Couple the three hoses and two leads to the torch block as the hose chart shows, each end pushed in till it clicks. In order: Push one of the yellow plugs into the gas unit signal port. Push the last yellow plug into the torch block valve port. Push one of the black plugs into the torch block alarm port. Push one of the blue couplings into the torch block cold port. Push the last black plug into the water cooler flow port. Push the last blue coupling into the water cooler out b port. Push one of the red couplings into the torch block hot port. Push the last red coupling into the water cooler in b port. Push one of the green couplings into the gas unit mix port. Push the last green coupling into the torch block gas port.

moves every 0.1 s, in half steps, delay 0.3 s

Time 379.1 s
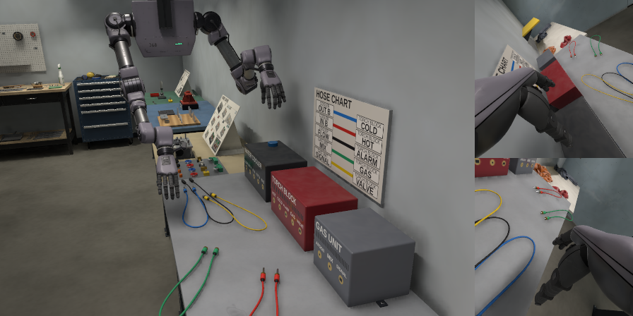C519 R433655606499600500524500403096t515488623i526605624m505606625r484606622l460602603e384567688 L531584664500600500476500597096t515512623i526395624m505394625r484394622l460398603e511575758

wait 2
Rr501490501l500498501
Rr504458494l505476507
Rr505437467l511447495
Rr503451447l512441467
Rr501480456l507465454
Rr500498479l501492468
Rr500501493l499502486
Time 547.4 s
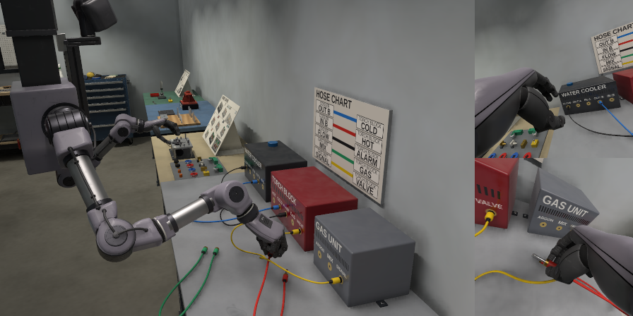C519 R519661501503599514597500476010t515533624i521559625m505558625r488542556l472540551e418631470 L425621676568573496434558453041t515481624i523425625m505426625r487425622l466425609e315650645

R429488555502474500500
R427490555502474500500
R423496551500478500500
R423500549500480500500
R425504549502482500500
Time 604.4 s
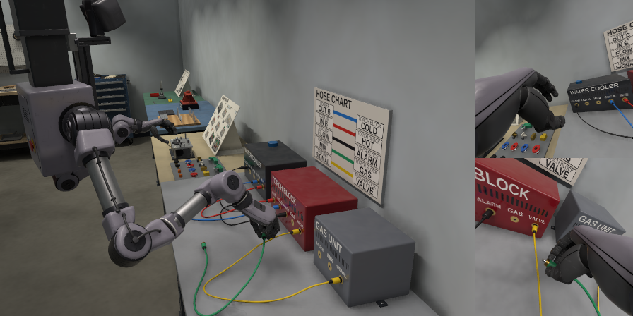C519 R517661525503599516600498492011t515534624i522560625m505559625r488542556l472540551e428635470 L422621679568573504440558445041t515481624i523425625m505426625r487425622l466425609e316650635

hold
hold
hold
hold
R504500494500506500500
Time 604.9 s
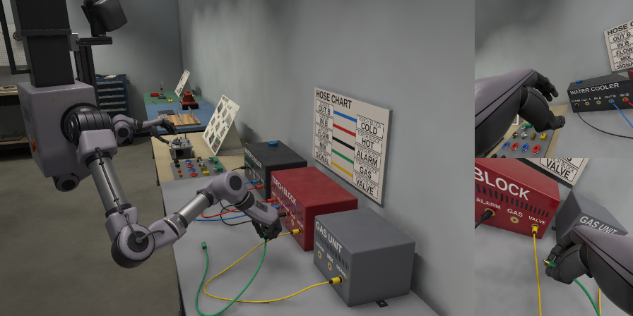C519 R518661526503599516600498492011t515534624i522560625m505559625r488542556l472540551e429635469 L422621679568573504440558445041t515481624i523425625m505426625r487425622l466425609e317650634

R507500486500512500500
R511500477500520502500
R514502469500528502500
R520502463502534502500
R519502461502536502500
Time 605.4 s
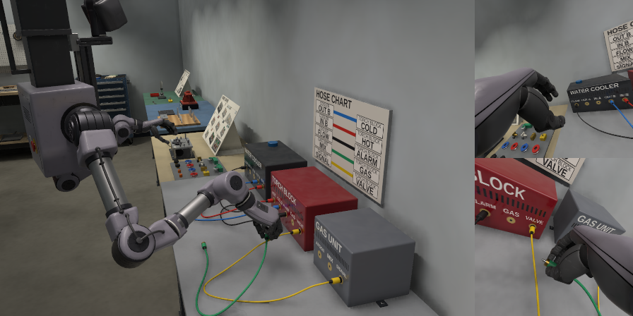C519 R519661524504599516599498488011t515534624i522560625m505559625r488542556l472540551e430635469 L422621679568573504440558445041t515481624i523425625m505426625r487425622l466425609e317650634

R521502459500538502500
R519502459500538502500
R519502459500536504500t502516495m500492497r500501500
R519502459500536504500t502515496m500493497
R521500459500538502500
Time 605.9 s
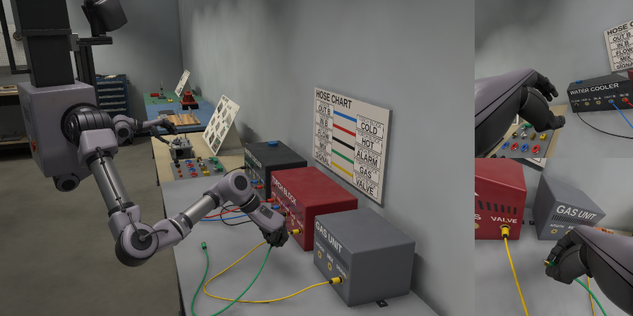C519 R523662515507599516592500460011t515534624i522560625m505559625r488542556l472540551e432634470 L422621679568573504440558445041t515481624i523425625m505426625r487425622l466425609e317650634

R519502461500536502500t502516495
R519502461500536502500t502515495
R521502459500536502500
R521500461500536502500t502516495
R519500461500536502500t502515495
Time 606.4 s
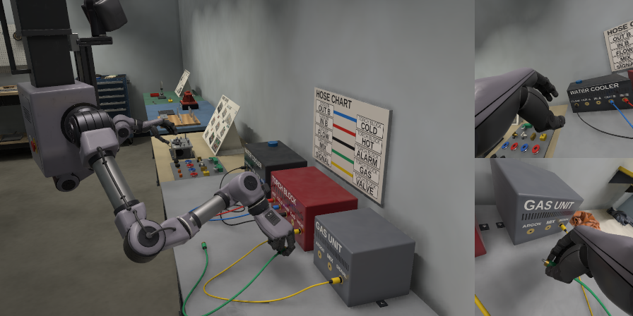C519 R529662503509599514571504430011t515534625i522560625m505559625r488543556l472540551e437633473 L422621679568573504440558445041t515481624i523425625m505426625r487425622l466425609e317650634

R519502459500538504500t502516495i499490497
R519504461500536504500t502515495i499491497
R522506468500532502500t502516495
R522512474500526500500t502518493i499489496m500491496
R523522486500516500500t502516494i499491496m500492496
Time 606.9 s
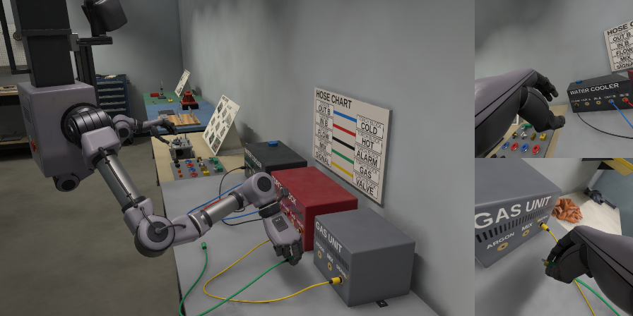C519 R534663493511599512547506412011t515534625i522560625m505559625r488543556l472540551e443632477 L422621679568573504440558445041t515481624i523425625m505426625r487425622l466425609e317650634

R522526497t502514495i499491497m500493497
R516522503500502500500t502516495
R512516503t502515495
R506508502
hold
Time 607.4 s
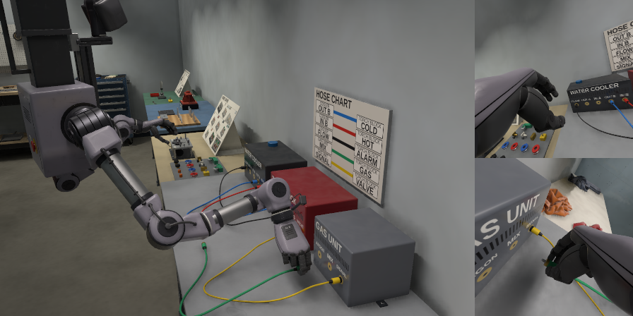C519 R540667488512599511529507405011t515533624i522559625m505559625r488543556l472540551e448632485 L422621679568573504440558445041t515481624i523425625m505426625r487425622l466425609e317650634

hold
hold
hold
R510500501
R520500505
R531500508
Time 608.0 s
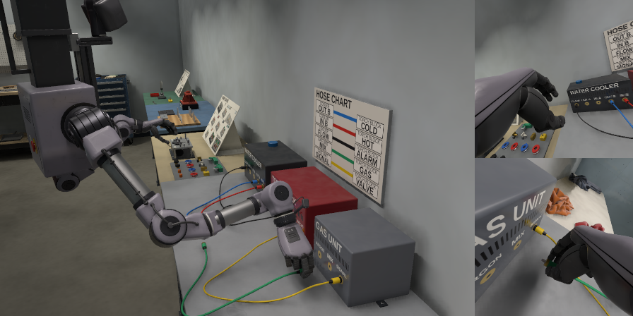C519 R541669488512599511529507404011t515533624i522559625m505559625r488543556l472540551e449633487 L422621679568573504440558445041t515481624i523425625m505426625r487425622l466425609e317650634

R535498510
R537498510
R537498510
R533500508t502516495
R527500508t501515495
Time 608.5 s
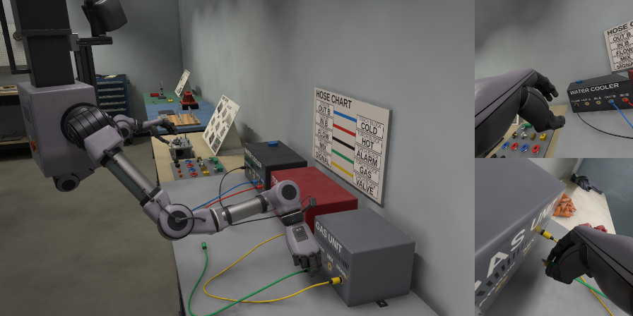C519 R548669490512599511529507405011t515533624i522559625m505559625r488543556l472540551e453631493 L422621679568573504440558445041t515481624i523425625m505426625r487425622l466425609e317650634

R520500507
R514500505
R510500503
R508500503t502516495
Rt502515496
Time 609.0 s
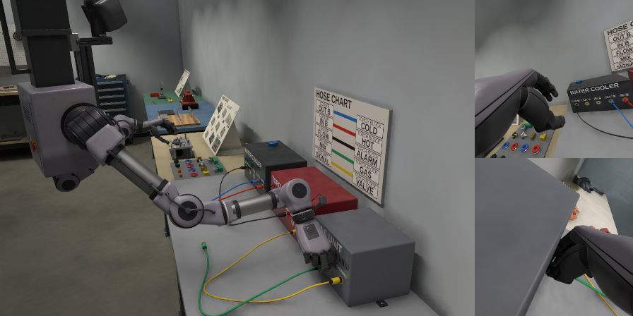C519 R555669492512599511529507404011t515534624i522559625m505559625r488543556l472540551e460627502 L422621679568573504440558445041t515481624i523425625m505426625r487425622l466425609e317650634

Rt503517494i499490496m500492496
Rt503519494i499489496m500491496
Rt504521492i499488495m500490495
R504498502t504526490i499486495m500488494
R508496505t506537481i498480491m500482490
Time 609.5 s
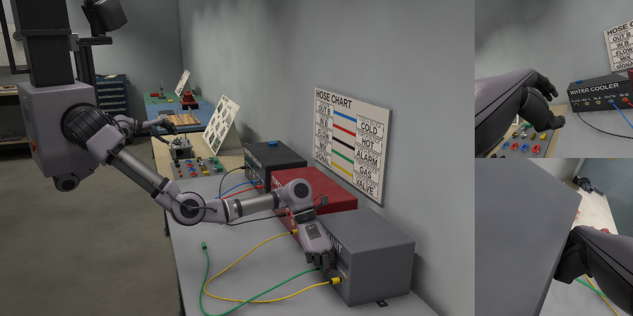C519 R556669492512599511529507404010t514534624i522559625m505559625r488543556l472540551e461626503 L422621679568573504440558445041t515481624i523425625m505426625r487425622l466425609e317650634

R515494509t506538480
R519494513500500498500t507538480i498478490m500481489
R521494513m500480489
hold
hold
R513494509
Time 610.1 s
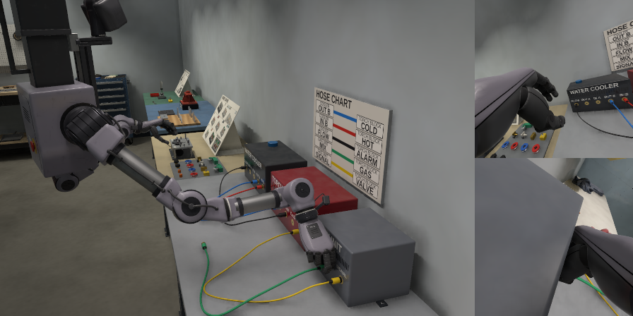C519 R557669492511599510528507404009t513535624i521559625m505559625r488543556l472540551e462625505 L422621678568574504440558445041t515481624i523425625m505426625r487425622l466425609e317650634

hold
R509496507
R504498504
R500500500
R496500498
hold
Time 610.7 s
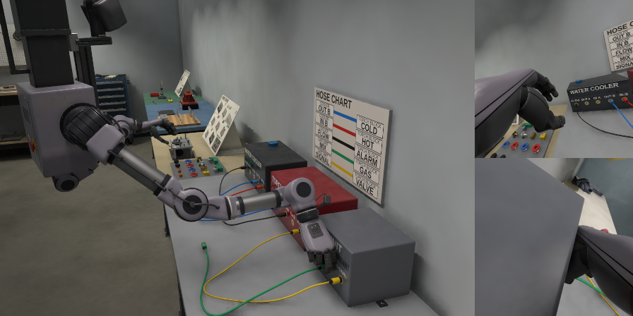C519 R558669492512599510528506404009t513535624i521559625m505559625r488543556l472540551e463625506 L422621678568574504440558445041t515481624i523425625m505426625r487425622l466425609e317650634

hold
Rt507535483i498479491m500482491
Rt506529487i499483493m500485492
Rt504524490i499486494m500488494
Rt501509497i500495498m500496498
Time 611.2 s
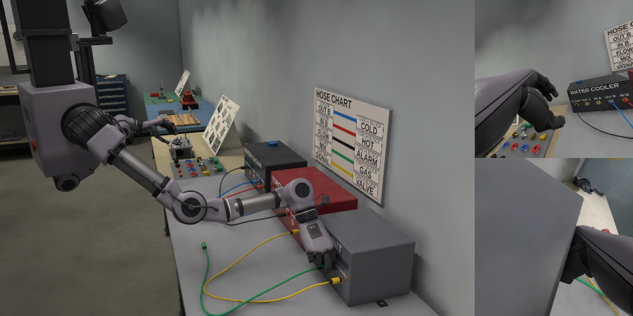C519 R557669492513599511529506404009t515535624i521559625m505559625r488543556l472540551e462626504 L422621679568573504440558445041t515481624i523425625m505426625r487425622l466425609e317650634

R500500498t499500500i500501500m500501500
Rt499500500
Rt499500500m500501500
Ri500501500
Rt500498499i500503500m500503500
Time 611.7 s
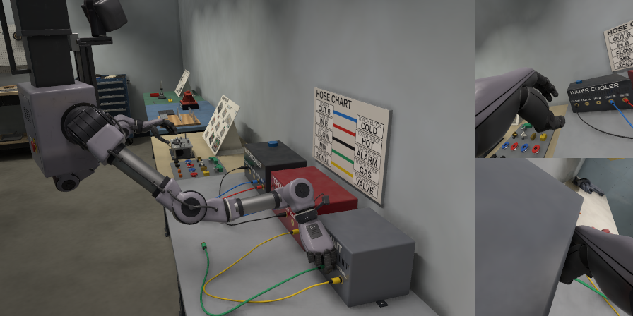C519 R557669492513599511529507404013t515532625i522560625m505560625r488543556l472540551e461626504 L422621679568573504440558445041t515481624i523425625m505426625r487425622l466425609e317650634

Rt500494499i501506500m500506500r500499503l500499502
Rt500494499r500497506l500499504
Rt500497500i500503500r500497507l500499504
Rr500499506l500499505
Rt500501501r500500504l500499504
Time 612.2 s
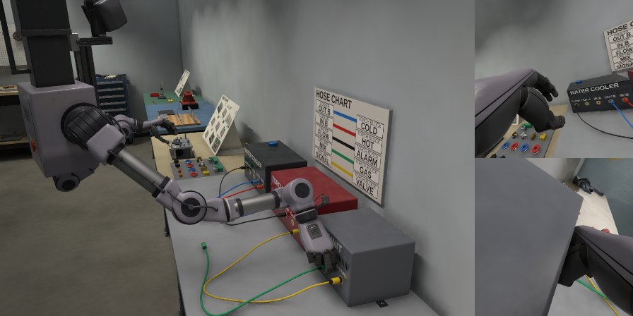C519 R557669492513599511529507404022t515528624i522565625m505565625r488542558l472539552e461626504 L422621679568573504440558445041t515481624i523425625m505426625r487425622l466425609e317650634

Rl500499504
R498492500
R496484500t500501500i500499500m500499500r500500501
R488472497500500498500t500501500
R478464493502500496500
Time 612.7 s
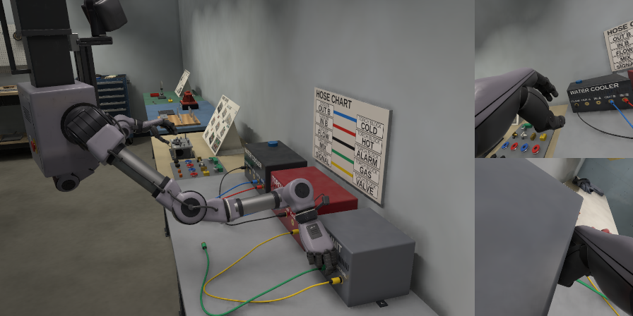C519 R557669492513599511529507404025t515527625i522567625m505567625r489540565l473538559e461626504 L422621679568573504440558445041t515481624i523425625m505426625r487425622l466425609e317650634

R459464487503500490500
R445464482505502484500
R433468480505500482500
R433470482505500482500
R445476488505500486500
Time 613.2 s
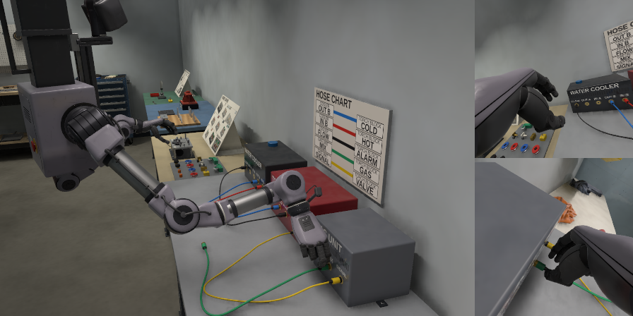C519 R551661490518598512529506404023t515528625i522566625m505566625r489540566l473538559e457628496 L423621679568573504440558445041t515481624i523425625m505426625r487425622l466425609e317649634

R463484492505500492500
R482492497504498496500
R494498498
hold
hold
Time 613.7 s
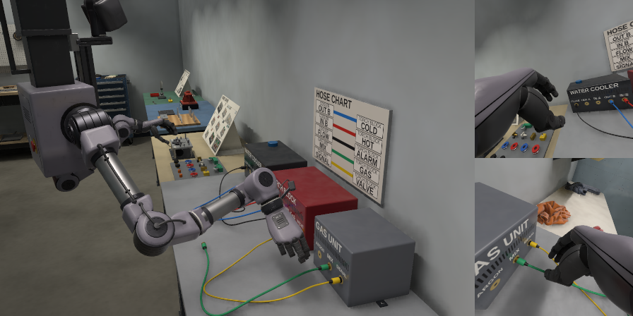C519 R538654487531594515529505404023t515528625i522566625m505566625r489540566l473538559e443627470 L422621679568573504440558445041t515481624i523425625m505426625r487425622l466425609e317649634

B499501500
B491504500
B477509500
B462514500
B453517500
B453518500
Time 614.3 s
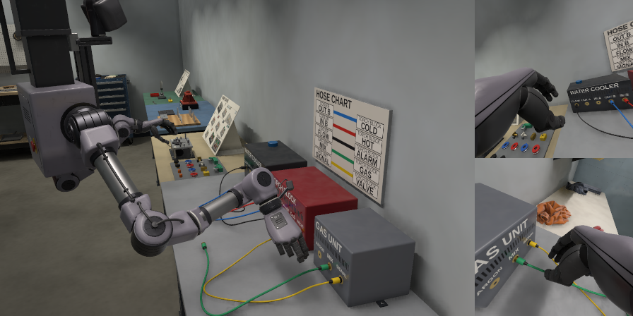C519 R537654487531594515530506405023t515528625i522566625m505566625r489540566l473538559e441625468 L422621679568573504440558445041t515481624i523425625m505426625r487425622l466425609e316650634

B460515500
B473510499
B488504500
hold
hold
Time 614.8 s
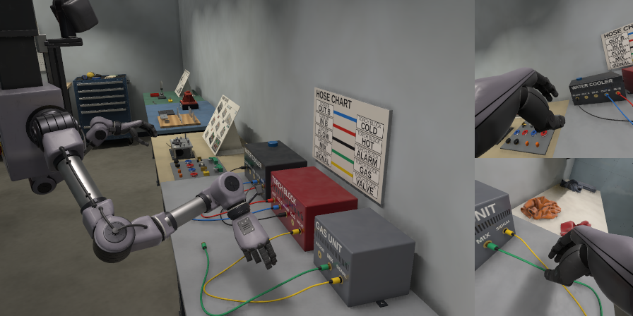C519 R513655482531594515530506405023t515528625i522566625m505566625r489540566l473538559e419625462 L398621673568574504440558445041t515481624i523425625m505426625r487425622l466425609e293650629

hold
hold
hold
hold
R496500506500494500500
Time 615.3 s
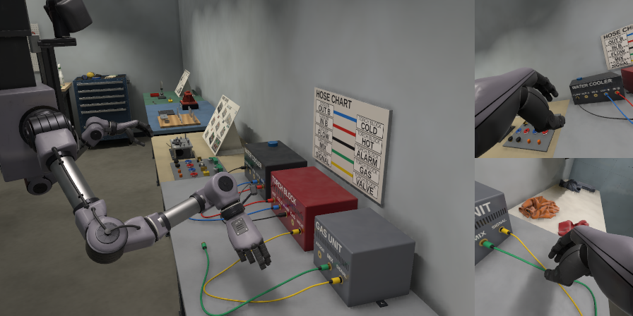C519 R511654481531594515530506405023t515528625i522566625m505566625r489540566l473538559e416625461 L396621672568573504440558445041t515481624i523425625m505426625r487425622l466425609e290650628

R489502515498488500500
R480502525496478500500
R474502536496470500500
R471502542496462500500
R469502544496460500500
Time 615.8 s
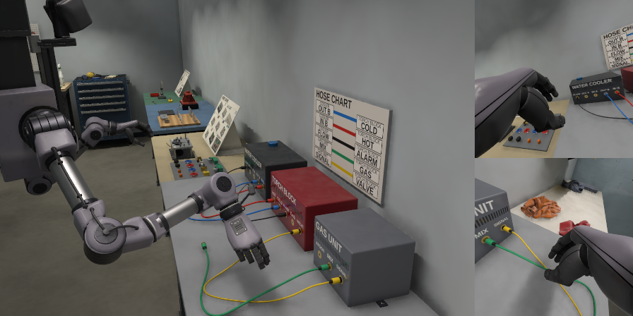C519 R510654482531594516534505406023t515528625i522566625m505566625r489540566l473538559e415625460 L396621672568573504440558445041t515481624i523425625m505426625r487425622l466425609e290650628

R467502546494460500500
R467502546494462500500
R469504546496460500500
R469504546496460500500
R469502544496462500500
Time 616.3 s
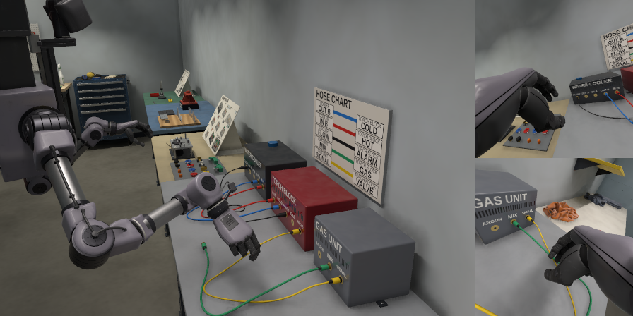C519 R501655494524595520564500423023t515528625i522566625m505566625r489540566l473538559e408624454 L396621672568573504440558445041t515481624i523425625m505426625r487425622l466425609e290650628

R467502546496460502500
R469502546496460502500
R469502546494460500500
R469504548496460500500
R467504548496460500500
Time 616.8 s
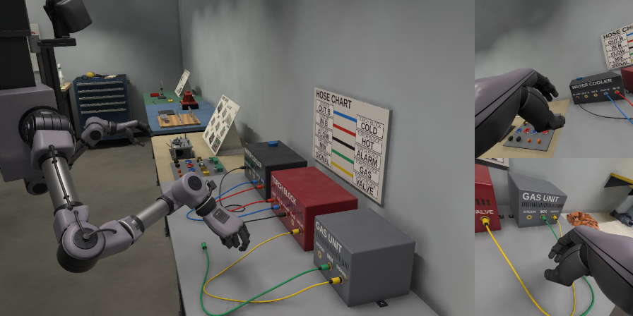C519 R493656506515596523587498451023t515528625i522566625m505566625r489540566l473538559e404623450 L396621672568573504440558445041t515481624i523425625m505426625r487425622l466425609e290650628

R467502546496460500500
R469502546496460500500
R469502546496462500500
R469502548494460500500
R467504548494460500500
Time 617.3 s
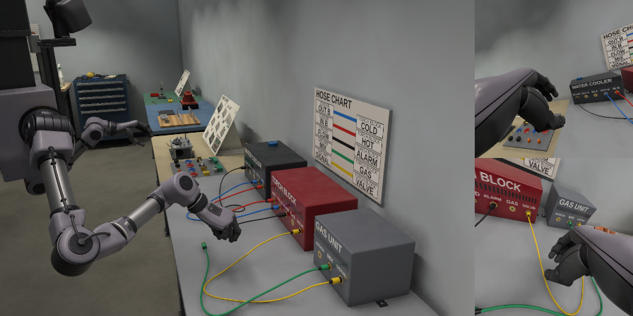C519 R485656517508597522598496481023t515528625i522566625m505566625r489540566l473538559e401627452 L396621672568573504440558445041t515481624i523425625m505426625r487425622l466425609e290650628

R469506546496462500500
R469512544496468500500
R470520538498478502500
R470530530500488502500
R473538522500494500500
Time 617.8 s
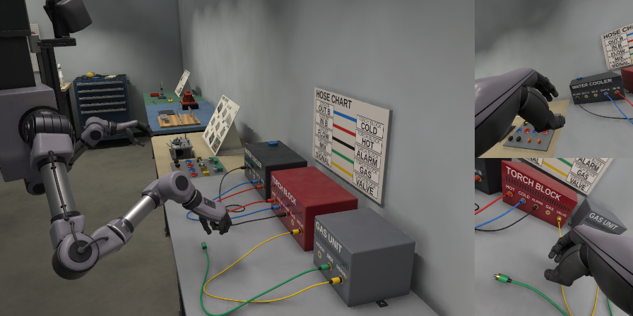C519 R477657529501598519599496517023t515528625i522566625m505566625r489540566l473538559e397635459 L396621672568573504440558445041t515481624i523425625m505426625r487425622l466425609e290650628

R479534513
R487522509
R494510502
hold
R500500500
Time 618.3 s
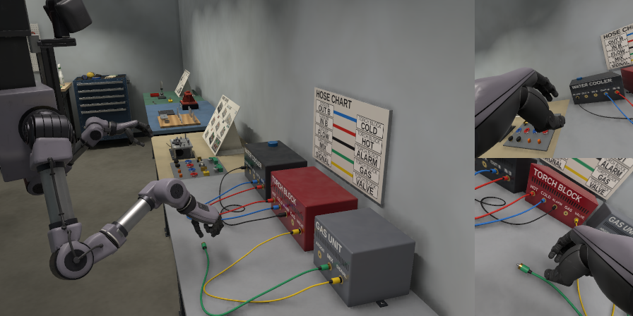C519 R469665537498598518596497528023t515528625i522566625m505566625r489540566l473538559e387645472 L396621672568573504440558445041t515481624i523425625m505426625r487425622l466425609e290650628

hold
hold
hold
hold
hold
R502500498
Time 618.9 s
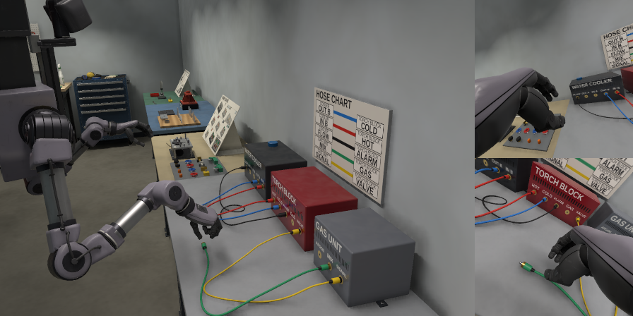C519 R469666537498598518596497528023t515528625i522566625m505566625r489540566l473538559e386646473 L396621672568573504440558445041t515481624i523425625m505426625r487425622l466425609e290650628

hold
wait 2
R497512510t500502500i500498500m500499500
R493526522498502500500t500503499
R488538535498504500500t501508498i500496499m500497499r500500498l500500498
R487544539498506500500t500501500i500499500m500501500r500499500l500499500
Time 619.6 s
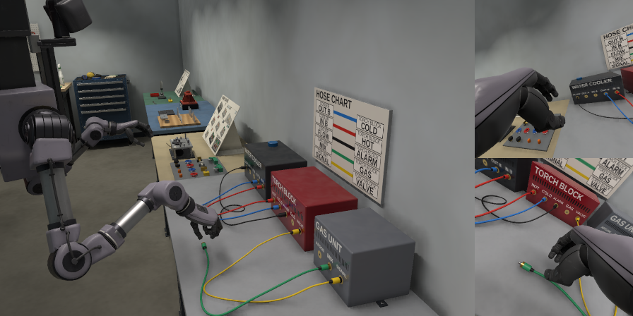C519 R469666537498598518596497528023t515528625i522566625m505566625r489540566l473538559e386646472 L396621672568573504440558445041t515481624i523425625m505426625r487425622l466425609e290650628

R490542533498506500500t500498500i500501500m500500501l500500501
R494540524t500496501m500500501r500500501l500500501
R495534514498502500500
R496530506
R498526502
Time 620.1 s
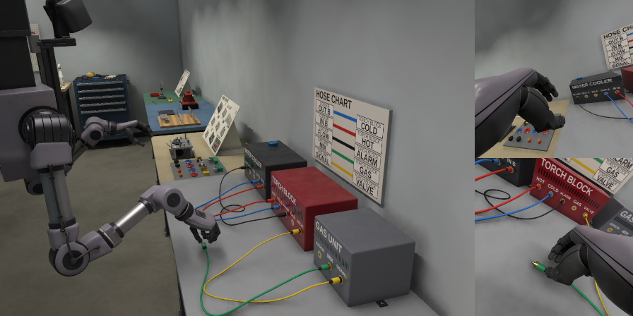C519 R467675545498599516597498524017t515532624i522563625m505565625r489540566l473537559e377654491 L396621672568573504440558445041t515481624i523425625m505426625r487425622l466425609e290650628

R500520502
R500512502
Rt500501500
R496510500t500504500i500497500m500498501
Rt500505500i500496500m500497501
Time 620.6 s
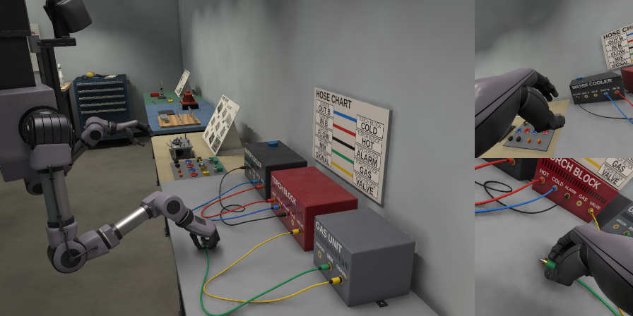C519 R466682547499599516597497523019t515529624i522564625m505562624r489540566l473537560e373655496 L396621672568573504440558445041t515481624i523425625m505426625r487425622l466425609e290649628

Rt500506500i500496500m500496501
Rt500506500i500495500m500496501
Rt500501499i500495500m500501500
Rt500506498i500498499m500499499
Rt501515495i500495498m500495498r500500498l500500498
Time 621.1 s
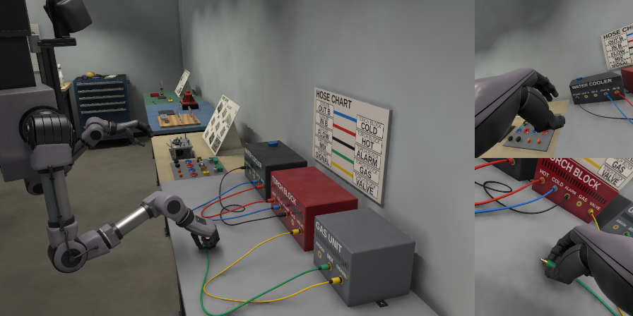C519 R467682547499599516597497523014t515531625i522561625m505559625r489540566l473537560e373655497 L396621672568573504440558445041t515481624i523425625m505426625r487425622l466425609e290650628

Rt502523492i499491496m500490496r500500497
R496506498t503524491i499489496m500489496r500500497l500500497
R496498498t503523492r500500497
R496480498t503522492r500500497l500500498
R498458500r500500497l500500498
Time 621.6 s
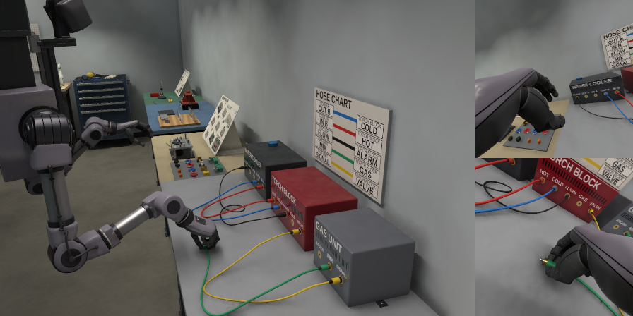C519 R466682547499599516597497523010t515534624i522559625m505559624r489540564l473537558e373655497 L396621672568573504440558445041t515481624i523425625m505426625r487425622l466425609e290650628

R502438500t502515495i499492497m500493497r500500497l500500498
R504426500r500501497l500501498
R502428500l500501498
R500438500t502517494m500492496r500501498l500501498
R500456500t502515495r500501498l500501498
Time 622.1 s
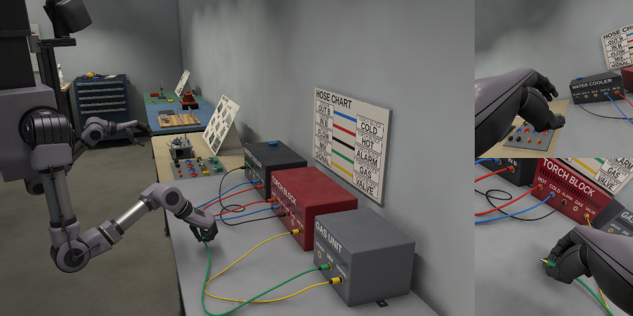C519 R466673547499599516597498523010t515534624i522559625m505559625r489540559l473537554e375655497 L396621672568573504440558445041t515481624i523425625m505426625r487425622l466425609e290650628

R500480500
Rr500501499l500501499
hold
R500500500
B504501498
